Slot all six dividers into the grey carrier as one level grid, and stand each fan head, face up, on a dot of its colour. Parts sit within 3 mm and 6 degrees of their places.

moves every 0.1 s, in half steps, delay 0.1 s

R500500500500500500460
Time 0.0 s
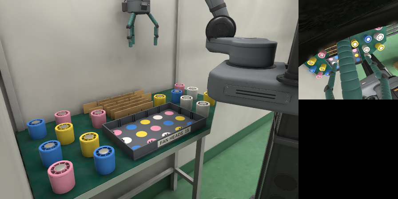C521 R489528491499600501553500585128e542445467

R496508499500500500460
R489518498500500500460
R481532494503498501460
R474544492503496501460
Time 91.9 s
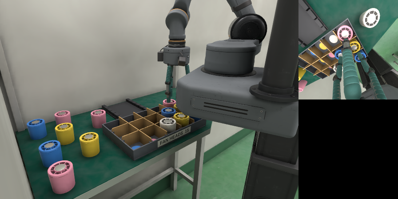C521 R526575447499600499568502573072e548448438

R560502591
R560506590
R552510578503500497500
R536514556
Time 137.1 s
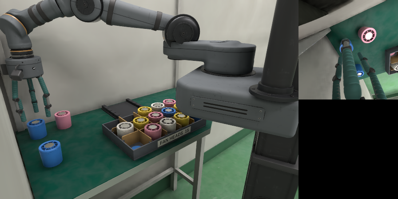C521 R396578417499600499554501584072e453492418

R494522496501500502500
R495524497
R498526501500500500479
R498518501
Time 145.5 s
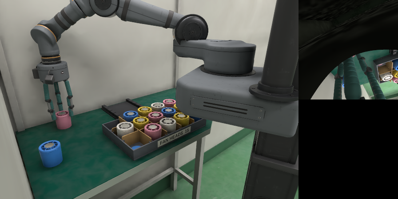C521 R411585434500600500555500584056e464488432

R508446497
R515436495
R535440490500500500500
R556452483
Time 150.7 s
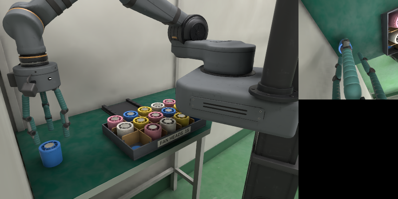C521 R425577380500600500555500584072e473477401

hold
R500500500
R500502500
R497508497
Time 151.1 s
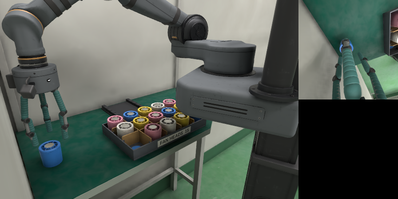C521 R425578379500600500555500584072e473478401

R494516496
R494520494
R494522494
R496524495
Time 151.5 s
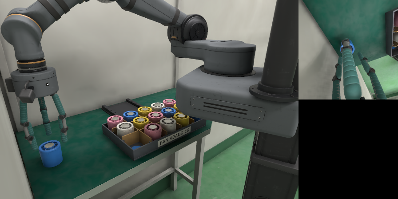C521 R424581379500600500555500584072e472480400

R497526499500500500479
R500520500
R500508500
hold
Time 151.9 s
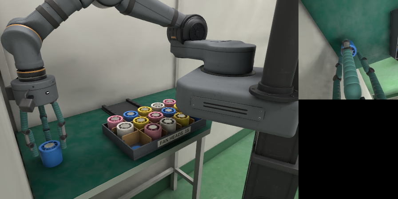C521 R423585378500600500555500584065e470483399

hold
hold
R500498500500500500493
R500482500
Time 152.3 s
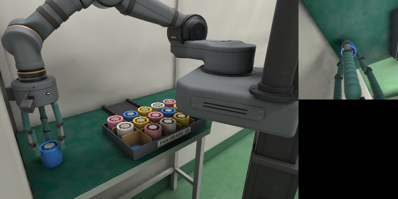C521 R423586378500600500555500584056e470483399

R501464502
R505446503500502500500
R514436504500504500500
R531440504500510500500
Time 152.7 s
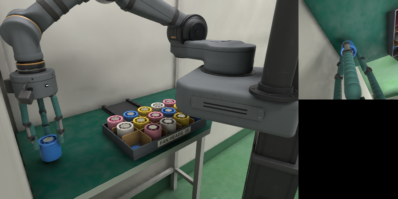C521 R424579378499600500555501584056e472479400

R549450509501516497500
R570462512501518497500
R584474516499520498500
R595486519500524500500
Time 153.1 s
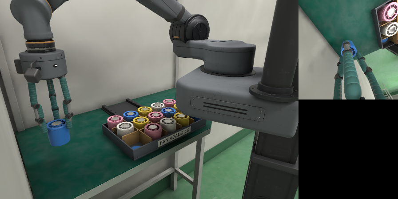C521 R434568380499600500563500578056e482469403

R599492519499526498500
R601498519499524498500
R599500519499524498500
R599500519501524497500
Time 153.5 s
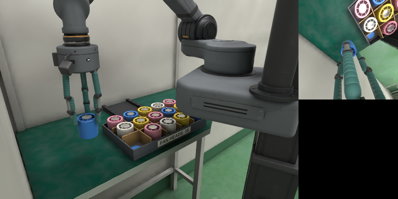C521 R455566384498600499576502565056e498460409

R599498519501524497500
R595500519499522498500
R589502519499520498500
R568502515499512498500
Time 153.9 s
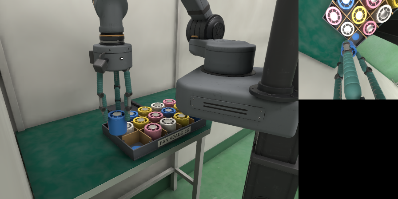C521 R476566388498600499586502551056e514453413

R545502508
R522502503501502497500
hold
R500500500499500498500
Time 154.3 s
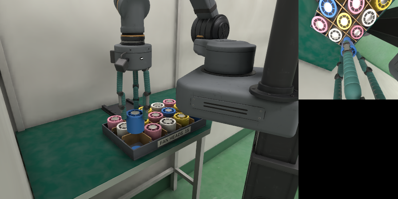C521 R487566390498600499589502545056e521451414

hold
hold
R499510498
R499520498e482504491
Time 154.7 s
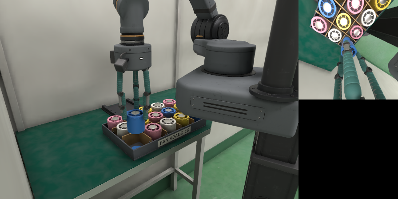C521 R487567390499600499589501545056e521451414

R499530498501500502500e476508485
R497538499
R500550500
R501558502
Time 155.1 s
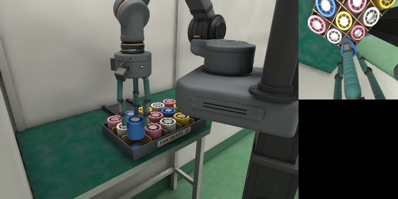C521 R486573389499600499589501545056e516453411

R501554502
R500542500
R500522500
R500506500
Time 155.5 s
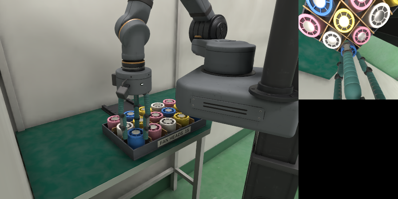C521 R486584390499600499589501545056e511459407

hold
hold
R500502500502500499510
R500502500502500499508
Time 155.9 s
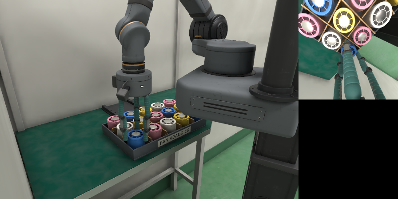C521 R486585389499600499589502545056e511460407

hold
hold
R500490500
R500478500
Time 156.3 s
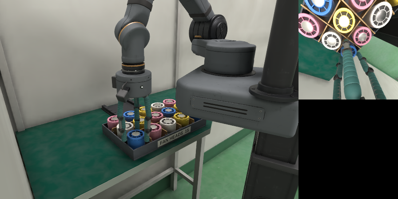C521 R486585389499600500589501545064e510460406

R500458500
R502436499
R500420500500500500508
R500414500
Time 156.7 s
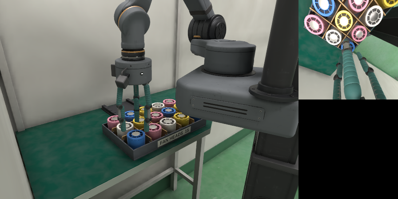C521 R486574389498600500589502545064e515454410

R500416500
R500426500
R499452498
R499488498
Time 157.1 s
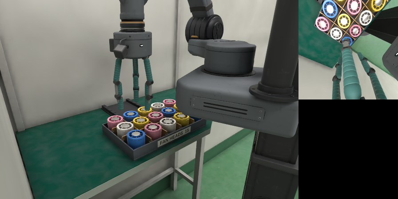C521 R486557389498600499589502545072e523446417

R500508500
hold
hold
hold
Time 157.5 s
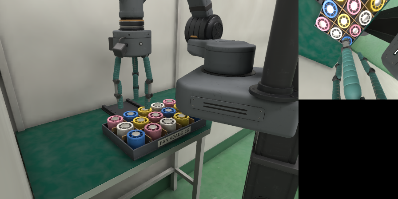C521 R487557389499600500589501545072e523446417

hold
hold
hold
hold
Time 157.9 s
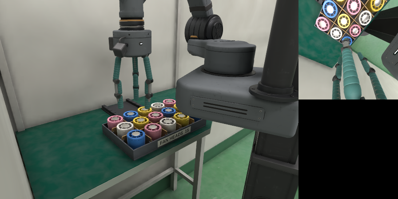C521 R487557389499600500589501545072e523446417

hold
hold
hold
hold
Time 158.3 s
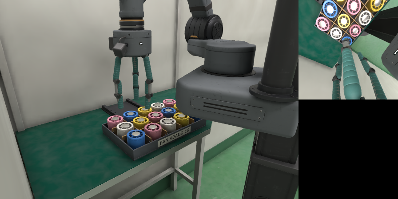C521 R487557389499600500589501545072e523446417

done
